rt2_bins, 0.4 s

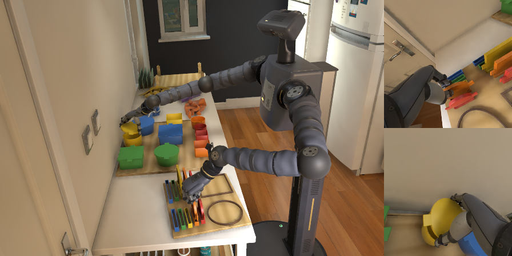R 765 -337 105, 23 -1 -97, 83 -52 20, 96, tips 15 -11 123, 22 111 121, 4 109 123, -12 106 121, -28 104 103. L 494 317 107, -2 -9 -100, -100 -7 3, 0, tips 15 -40 124, 23 -51 125, 6 -51 125, -10 -43 56, -22 -42 51. Base. Camera 563 1279 894, -7 -89 -45, -99 11 -5

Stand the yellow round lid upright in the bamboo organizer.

0 128 128 128 128 128 128 16 129 127 128 127 127 128 128 128 128 128 128 128 128 128 128 128 128 127 128 130 128 255 127 127 128 128 128 128 128 127 128 128 128 128 128 128 128 128 128 128
